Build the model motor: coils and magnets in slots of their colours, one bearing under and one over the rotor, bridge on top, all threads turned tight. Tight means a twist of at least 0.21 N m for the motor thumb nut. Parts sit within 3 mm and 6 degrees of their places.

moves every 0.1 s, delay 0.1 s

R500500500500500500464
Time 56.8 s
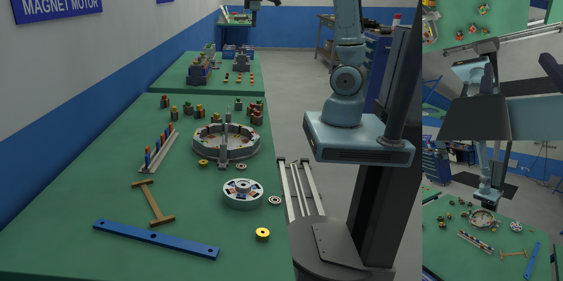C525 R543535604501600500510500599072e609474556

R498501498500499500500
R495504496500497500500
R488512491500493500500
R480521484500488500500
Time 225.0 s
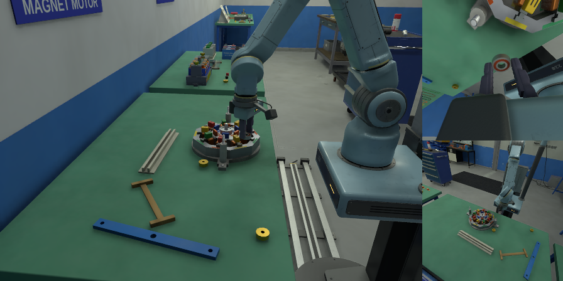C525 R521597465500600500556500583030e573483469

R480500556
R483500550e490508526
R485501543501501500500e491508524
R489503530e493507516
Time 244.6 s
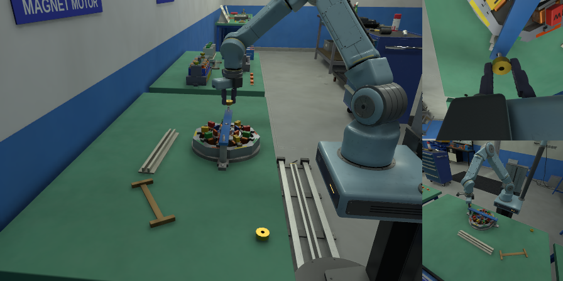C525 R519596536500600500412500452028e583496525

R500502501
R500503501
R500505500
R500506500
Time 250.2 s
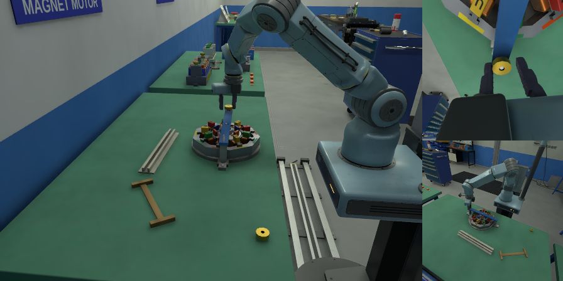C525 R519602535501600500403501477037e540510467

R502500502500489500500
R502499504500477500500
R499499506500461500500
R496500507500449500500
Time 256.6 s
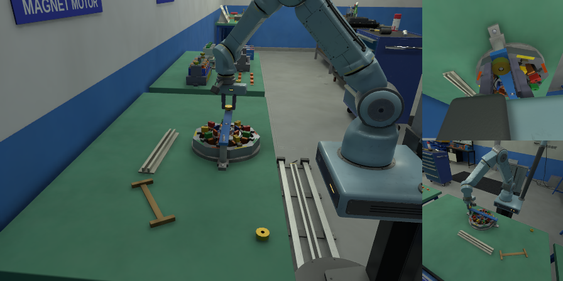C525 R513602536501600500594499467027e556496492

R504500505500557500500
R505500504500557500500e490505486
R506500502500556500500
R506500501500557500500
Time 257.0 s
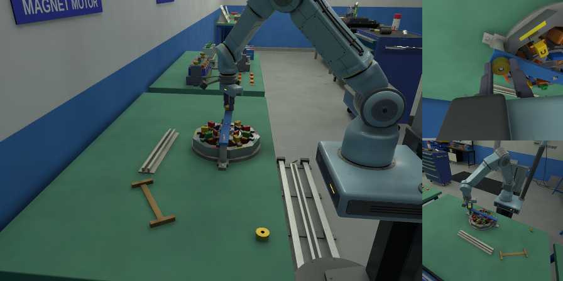C525 R514602537501600500547500412027e551499485

R506500500500555500500
R506500499500556500500
R506500497500556500500
R505500496500557500500
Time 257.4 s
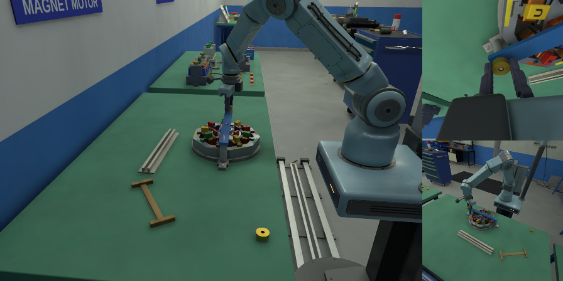C525 R518602537501600500455501411027e546503477

R504500496500550500500
R503500497500541500500
R502500498500527500500
R501500500501511500500
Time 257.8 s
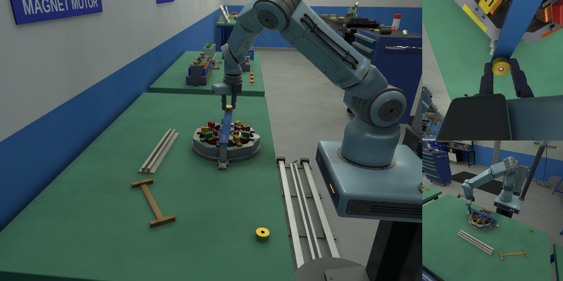C525 R519602535501600500408501460027e540509468

hold
hold
R501500501500500500510
hold
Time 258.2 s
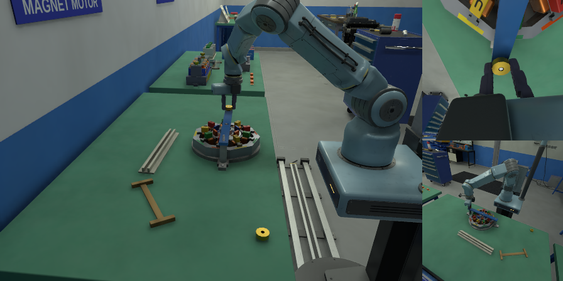C525 R519602535501600500403501476027e539510466

hold
hold
R500500500500497500500
R502500502500489500500
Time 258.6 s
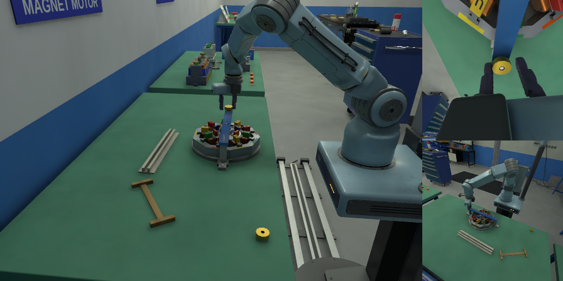C525 R519602535501600500403501477037e539510467

R502500505500477500500
R500500506500461500500
R496500506500448500500
R493500506500443500500
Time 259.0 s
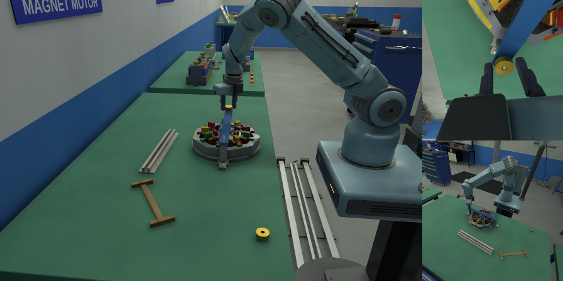C525 R520602537501600500417501444037e542507471

R492500505500443500500
R491500502500443500500
R491499500500443500500
R491500499500443500500
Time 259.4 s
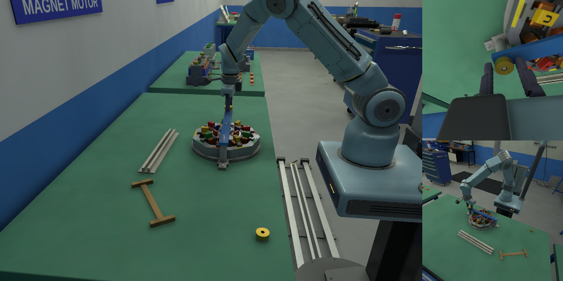C525 R517602539501600500479501402037e548502481

R492500497500442500500
R493500495500442500500
R494499493500442500500
R496500492500442500500
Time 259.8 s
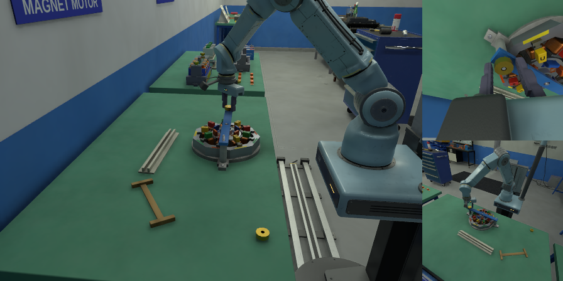C525 R513602538500600501571500429037e553498488

R497500492500443500500
R499500492500443499500
R501500491500442499500
R503500491500442500500
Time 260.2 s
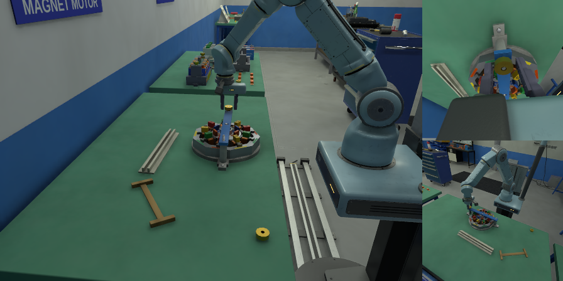C525 R511602535500600501600500499037e558496494

R505500492500443500500
R507500494500443500500
R508500495500443500500
R508500497500444500500
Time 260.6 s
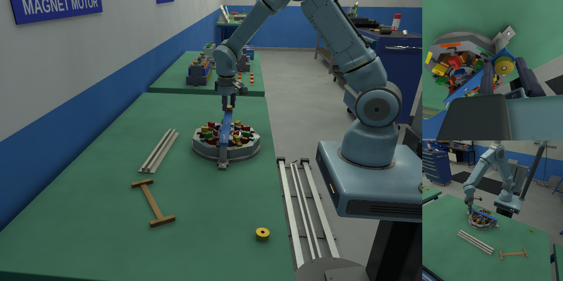C525 R513602531500600500555499584037e564494500

R509500499500442500500
R509500501500442500500
R508500503500443500500
R507501505500443500500
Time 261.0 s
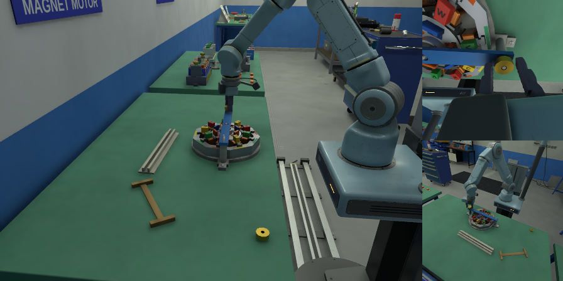C525 R517602530500600500471500596037e570492507

R507500506500445500500
R505500507500446500500
R503500508500445500500
R501500509500447500500
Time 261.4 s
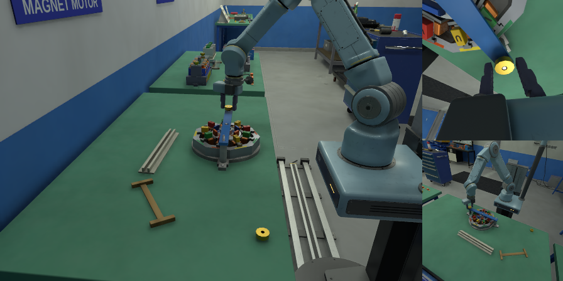C525 R520602532500600500413500550037e576493515

R500500508500447500500
R498501506500457500500
R496500503500469500463
R497500501500482500500
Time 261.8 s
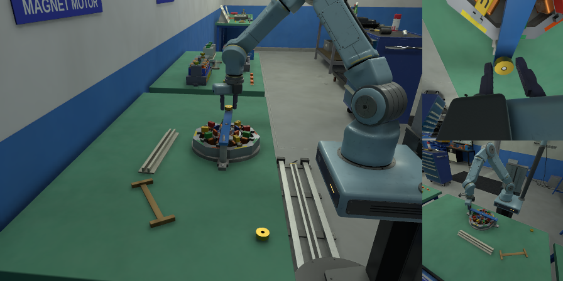C525 R520602536500600500406500467037e580496523

R499500501500493500500
hold
hold
hold
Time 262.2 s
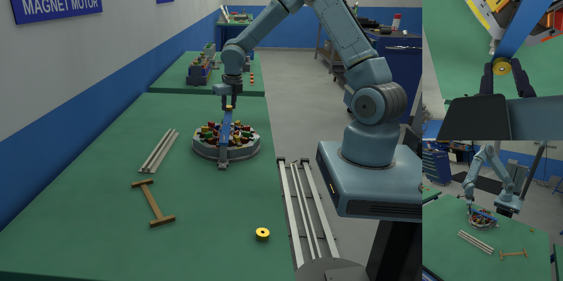C525 R519602536500600500413500451029e580497525

hold
R501500499500511500500
R501500497500525500500
R501500496499539500500e495496491
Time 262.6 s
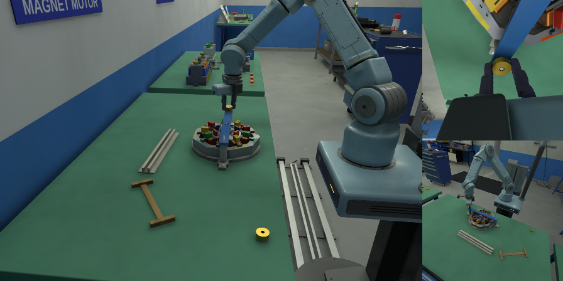C525 R519602536500600500410500457028e580497524

R500500494499549500500e494495487
R499500494500553500500e491495483
R498500494500556500500
R497500495500556500500
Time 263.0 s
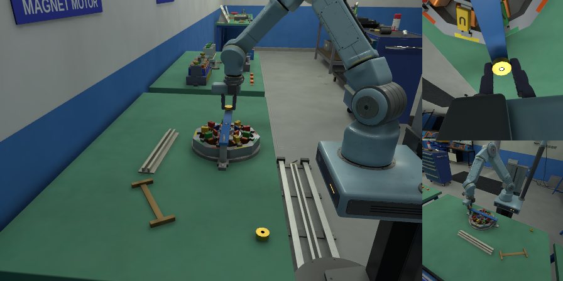C525 R519602533500600500403500524028e577495518

R496500496500557499500
R495500497500557499500
R494500498500556499500
R494500499500556499500
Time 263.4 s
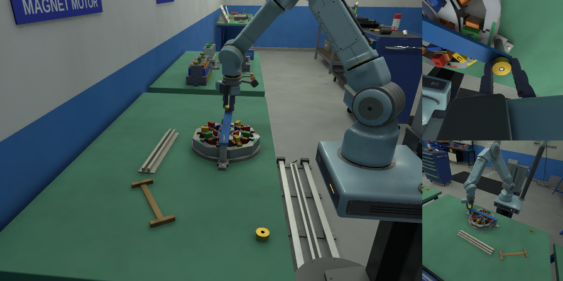C525 R517602531500600500455500589028e572493510

R494500501500557500500
R495500502500556500500
R495500503500557499500
R496500504500556499500
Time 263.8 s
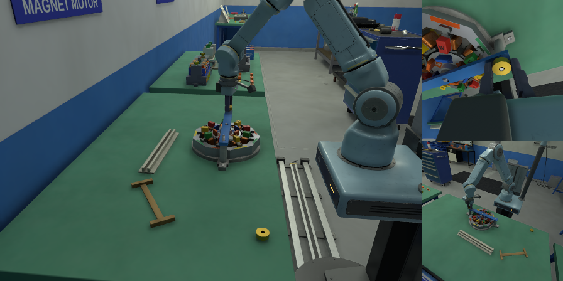C525 R514602531500600500539500592028e566493503

R497500506500557499500
R498500506500557500500
R499500507500556500500
R501500507500556499500
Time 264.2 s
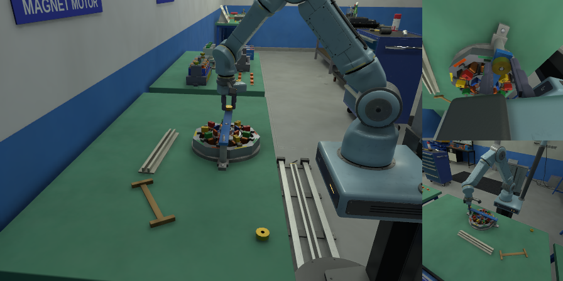C525 R512602533500600500595500531028e560495496

R502500507500555499500
R503500507500556500500
R504500506500557500500
R506500505500556499500
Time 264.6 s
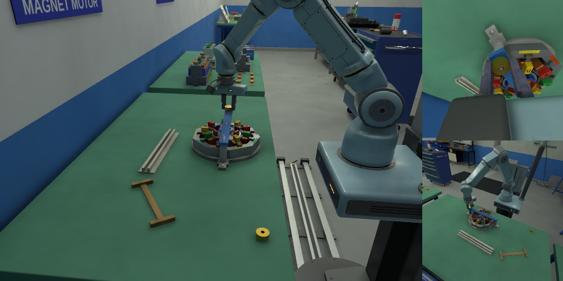C525 R513602536500600500585500448027e555497490

R506500504500555499500e490506486
R507500503500556499500
R508500501500556500500
R508500500500556500500
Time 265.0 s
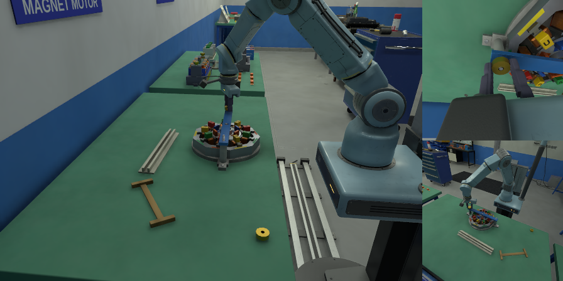C525 R515602538501600500516500401027e550500483

R508500498500556500500
R507500497500556500500
R506500496500556500500
R505500496500550500500
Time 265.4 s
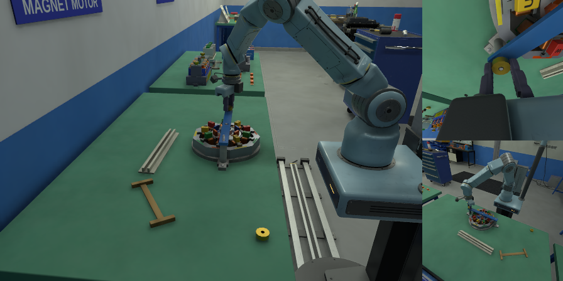C525 R518602537501600500436501423027e544505474

R504500496500541500500
R502500497500526500500
R502500499500511500500
hold
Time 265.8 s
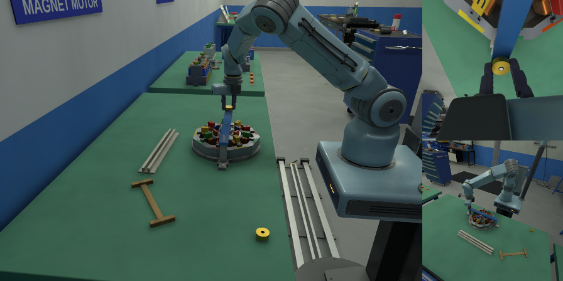C525 R519602535501600500403501474027e539511466

R501500500
R500500500500500500500
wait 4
R500500500500500500510
hold
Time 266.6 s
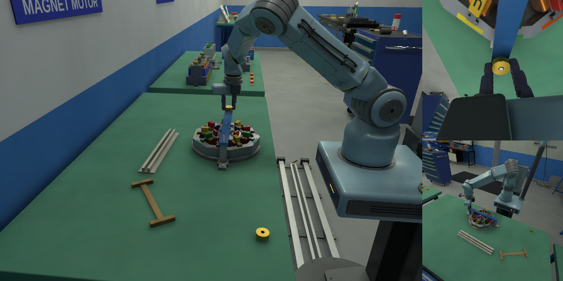C525 R519602535501600500403501477027e538511466

hold
R500500500
R501500501500495500500
R503500503500485500500
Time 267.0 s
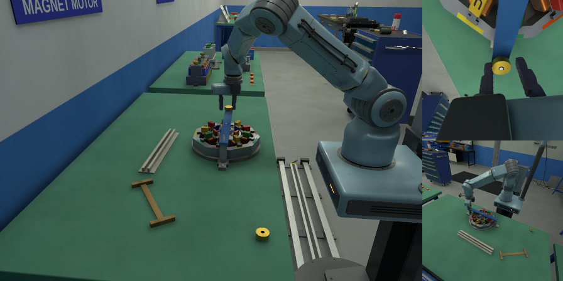C525 R519602535501600500403501477037e538511466

R503500505500472500500
R499500506500456499500
R495500506500446500500
R493500505500443500500
